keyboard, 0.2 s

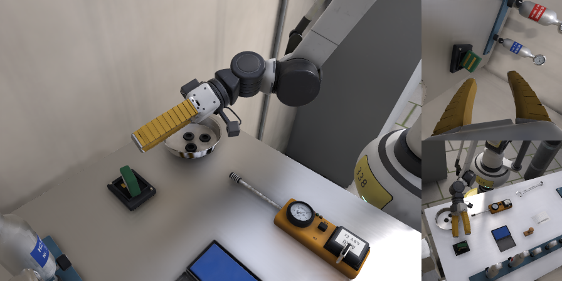R -128 369 389, -80 27 -53, 17 -75 -64, 74. Camera 492, 1 68 74, 100 -2 0

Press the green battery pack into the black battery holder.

> d3 f10 i7 q3 l1 x1
